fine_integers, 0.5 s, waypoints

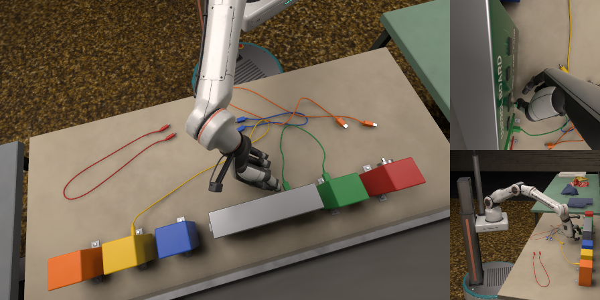R 726 -430 888, 75 54 -38, -31 -23 -92, 0, tips 36 70 169, 30 117 178, 9 61 105, -14 57 94, -30 56 84. Base. Camera 743 -598 1510, -28 16 -94, 60 80 -4
72575,-42976,88827,-17991,9160,-6198,0,3567,7025,16945,3001,11667,17832,867,6148,10535,-1396,5688,9425,-3028,5550,8444,0,0,0

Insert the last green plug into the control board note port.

72614,-42256,90427,-20583,8827,-6639,2595,2281,3355,15456,2360,9657,15643,919,6171,10492,-1403,5689,9424,-2995,5551,8456,2,12,7
